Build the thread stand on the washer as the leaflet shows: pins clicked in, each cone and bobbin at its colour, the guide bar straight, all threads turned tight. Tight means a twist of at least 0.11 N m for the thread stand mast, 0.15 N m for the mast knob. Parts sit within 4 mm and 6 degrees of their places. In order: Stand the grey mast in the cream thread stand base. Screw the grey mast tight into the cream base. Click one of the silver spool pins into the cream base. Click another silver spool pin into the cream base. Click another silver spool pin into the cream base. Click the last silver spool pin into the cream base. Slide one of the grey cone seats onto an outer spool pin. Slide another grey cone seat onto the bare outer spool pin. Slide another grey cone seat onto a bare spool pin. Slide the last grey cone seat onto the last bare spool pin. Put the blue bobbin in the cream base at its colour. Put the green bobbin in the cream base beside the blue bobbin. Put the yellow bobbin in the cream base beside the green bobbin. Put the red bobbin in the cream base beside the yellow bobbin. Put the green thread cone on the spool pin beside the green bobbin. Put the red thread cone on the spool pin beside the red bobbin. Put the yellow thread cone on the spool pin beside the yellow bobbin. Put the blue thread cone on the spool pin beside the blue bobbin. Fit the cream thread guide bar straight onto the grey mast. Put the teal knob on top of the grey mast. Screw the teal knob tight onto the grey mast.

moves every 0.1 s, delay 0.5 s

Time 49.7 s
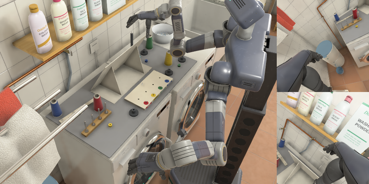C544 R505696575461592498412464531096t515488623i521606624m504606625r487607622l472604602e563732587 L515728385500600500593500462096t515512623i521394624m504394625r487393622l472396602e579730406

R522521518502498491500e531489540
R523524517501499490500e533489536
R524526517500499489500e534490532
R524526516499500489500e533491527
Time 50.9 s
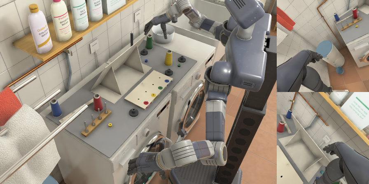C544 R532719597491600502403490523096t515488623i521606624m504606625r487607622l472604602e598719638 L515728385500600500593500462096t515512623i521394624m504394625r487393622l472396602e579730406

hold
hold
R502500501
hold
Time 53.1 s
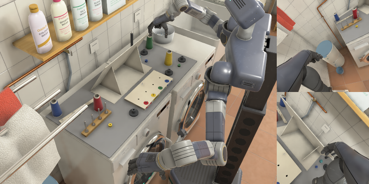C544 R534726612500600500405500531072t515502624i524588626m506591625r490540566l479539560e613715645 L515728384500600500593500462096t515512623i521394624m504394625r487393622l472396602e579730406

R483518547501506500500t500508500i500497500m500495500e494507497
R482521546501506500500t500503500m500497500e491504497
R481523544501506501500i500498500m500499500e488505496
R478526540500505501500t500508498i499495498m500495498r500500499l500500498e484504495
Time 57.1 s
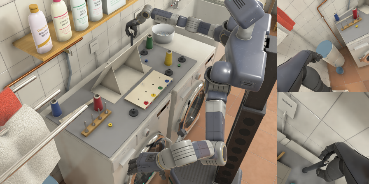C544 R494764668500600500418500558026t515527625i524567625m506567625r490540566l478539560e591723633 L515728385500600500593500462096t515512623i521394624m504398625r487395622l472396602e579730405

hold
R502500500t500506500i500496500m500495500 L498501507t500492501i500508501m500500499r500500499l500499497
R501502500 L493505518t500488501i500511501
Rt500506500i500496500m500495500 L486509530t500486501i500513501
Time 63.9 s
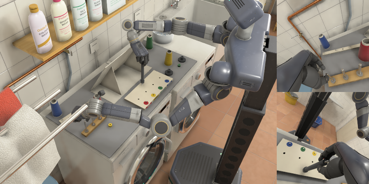C544 R512755579500600500565500424009t516536624i523560625m505559625r490543556l478542551e566710608 L436773486504598521591505458008t515470624i515437626m506456574r490459566l479461560e531741450

R502504500
R502502500500500500500
hold
hold
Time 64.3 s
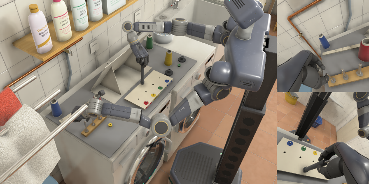C544 R512758579500600500565500424009t516536624i523560625m505559625r490543556l478542551e566712608 L436773486504598521591505458008t515470624i515437626m506456574r490459566l479461560e531741450

R502501501500524500500e515506523
R503501501501548500500
R503500501500556500500e541520547
R503500501499557500500
R502500500499555500500e542515533
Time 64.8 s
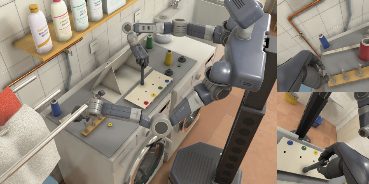C544 R512760579500600500565500424010t516535624i523560625m507560625r490543556l478542551e566713608 L436773486504598521591505458008t515470624i515437626m506456574r490459566l479461560e531741450

R502500500500553501500
R502500500500549501500e529498520
R502500500499544501500
R501500499499542500500
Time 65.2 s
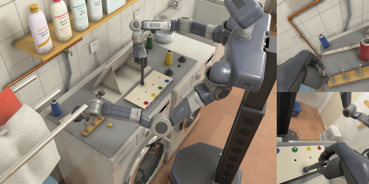C544 R512760580500600501514501401010t515535624i523560625m507560626r490543556l478542551e578718623 L436773486504598521591505458008t515470624i515437626m506456574r490459566l479461560e531741450

R501500499500542500500
R501500500500542500500t504519493i499491497e495492499
R501500500500543500500
R501500499500545500500
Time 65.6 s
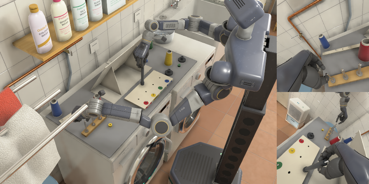C544 R512760579500600501439501421010t513535624i523559625m507560626r490543556l478542551e594721636 L436772486504598521591505458008t515470624i515437626m506456574r490459566l479461560e531741450

R501500499500548500500
R501500500500552500500e462497472
R500500500500555500500
R500500500501556500500e458498458
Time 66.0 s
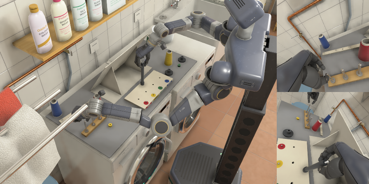C544 R512760579501600501404501474009t513535624i523559625m507560626r490543556l478542551e596717638 L436773486504598521591505458008t515470624i515437626m506456574r490459566l479461560e531741450

R501501500501557499500t505520493i498492497m498488495e462481459
R501501500500557499500e465464457
R501500500500553499500e474463460 Le499499502
R501499501500533500500e485479474
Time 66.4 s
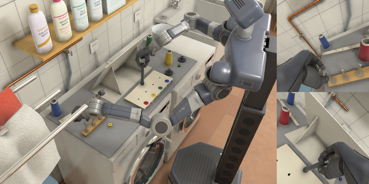C544 R512760579500600500411501545009t514535624i524559625m507560626r490543556l478542551e584715630 L436772486504598521591505458008t515470624i515437626m506456574r490459566l479461560e531741450

R502499501500512500500
hold
hold
R501500500500498499500t503515495i499494498m500492496e500496499
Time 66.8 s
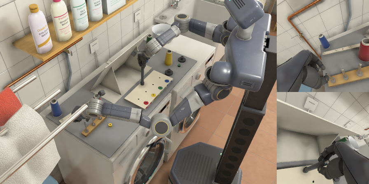C544 R512760579500600500475500597009t514535624i524558625m506559625r490543556l478542551e568707613 L436773486504598521591505458008t515470624i515437626m506456574r490459566l479461560e531741450

Rt501505499i500498499m500497499e500493499
R501500500500498500500t500499500i500501500m500501500
Rt500498500i500502500m500502500
Rt500497500i500503500m500503500
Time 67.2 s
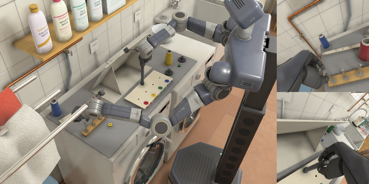C544 R512760579500600500505500600009t515535624i524559625m505559625r490543556l478542551e565702607 L436773486504598521591505458008t515470624i515437626m506456574r490459566l479461560e531741450

R502500501500496500500t500496500i500504500m500504500e501494501
R502499500499477500500t500495500i500504501m500504500r500499502l500499504e510476513
R503499501499455500500t500497500r500498506l500499503e520471527
R505499501499446500500i500501500m501501500r500498506l501498506
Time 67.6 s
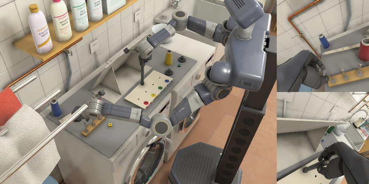C544 R512760579501600501502499600011t515534625i524560625m505560626r490543556l478542551e565700606 L436773486504598521591505458008t515470624i515437626m506456574r490459566l479461560e531741450

R504499501499444500500r500500502l500499503
R502499501499444500500r500500502l500500503
R501499501499445501500r500500502l500500502e539504537
R501499500499450501500l501499502
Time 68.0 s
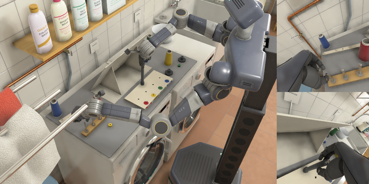C544 R511760579500600500487500599020t515529625i524564625m505565626r490542557l478541552e566696609 L435773486504598521591505458008t515470624i515437626m506456574r490459566l479461560e531741450

R501499500499456501500r500500502l501500501e530507523
R501499501499459501500r500500502l501500501
R500498502499462501500
R500498501499465501500
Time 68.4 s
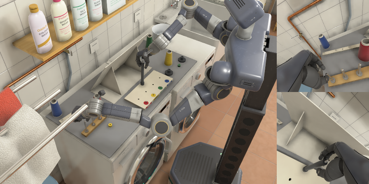C544 R513760579502600500417502556022t515528625i524565625m506566626r490541562l478540557e581691626 L436772486504598521591505458008t515470624i515437626m506456574r490459566l479461560e531741450

R500499501499465501500
R501500501499464500500e498527501
R501500501500463500500e490522495
R501499500500461500500
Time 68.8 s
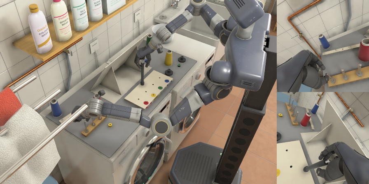C544 R513760579501600501401502488023t515528625i524565625m506566626r490541565l479539559e594694637 L436772486504598521591505458008t515470624i515437626m506456574r490459566l479461560e531741450

R501500500500456500500e476521484
R501500501499451500500
R500500501499447500500e459504467
R500500500500444501500
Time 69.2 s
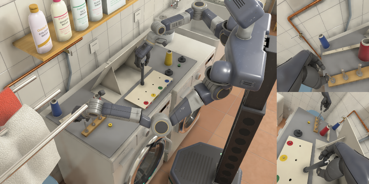C544 R513760579501600500421501439023t515528625i524565625m506566626r490541566l479539559e597704639 L436773486504598521591505458008t515470624i515437626m506456574r490459566l479461560e531740450

R500499499501444501500
R501499499501446500500e458487443
R502498500500465500500
R502498500501488500500
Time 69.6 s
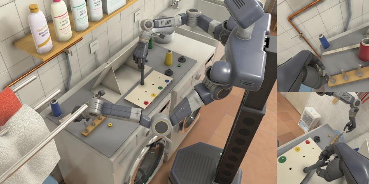C544 R512760580501600500476500403023t515528625i524565625m506566626r490541566l479539560e587712632 L436772486504598521591505458008t515470624i515437626m506456574r490459566l479461560e531741450

R503499502502498500500
hold
Rt500505500i500497500m500496500
R501500501500501500500t500506500i500495500m500494500
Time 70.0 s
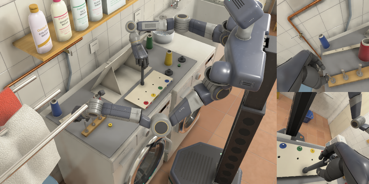C544 R512760579501600499556499417023t515528625i524565625m506566626r490541566l479539560e568709612 L436773486504598521591505458008t515470624i515437626m506456574r490459566l479461560e531741450

R501500502500503500500t500506499m500494499
Rt500506499i500495500m500494499
Rt500501500i500495500m500499499
R502500501i499499500m500498499
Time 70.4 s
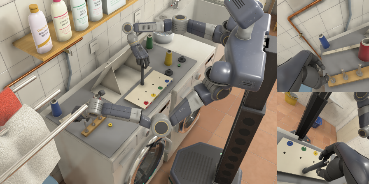C544 R512760579501600499565499424023t515528625i524565625m506566626r490541566l479539560e566708609 L436772486504598521591505458008t515470624i515437626m506456574r490459566l479461560e531741450

Rt501506498i499499499m500496498
Rt501511497i499497499m499494498r500500497l500500497
R502500501500503500500t501509497i499496498
R502500501501522500500r500500497l501500497
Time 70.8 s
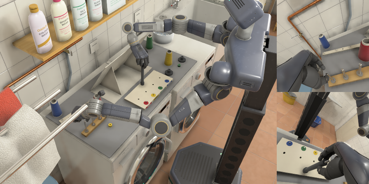C544 R512760580501600500563499422012t515533624i524560625m507561626r490541566l479539560e566708609 L436773486504598521591505458008t515470624i515437626m506456574r490459566l479461560e531741450

R502500501501544501500r500500497l501501498e531508544
R503499501500555501500t501509498i499495499m500494498l501501498
R503499501499557501500t501510497m500493497r500500497l500500498e546507545
R502499501499555500500t502512496i499494498m500492497l500500498
R501499500500553500500r500501497l500500498e536485527
